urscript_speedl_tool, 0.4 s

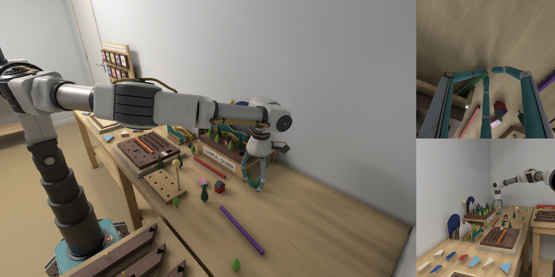R 160 528 599, -1 100 0, -78 0 -62, 18, tips 0 -14 200, 21 12 199, -5 5 199. Base. Camera 554, -1 48 88, 100 2 0

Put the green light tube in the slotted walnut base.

speedl(in_tool([0.043, 0.022, -0.031, 0.00, 0.00, 0.66]), a=5)
rq_move(251)
set_thumb([0.000, 0.000, 0.000])
set_index([0.000, 0.000, 0.000])
set_middle([0.000, 0.000, 0.000])
set_base([0.000, 0.000, 0.000])
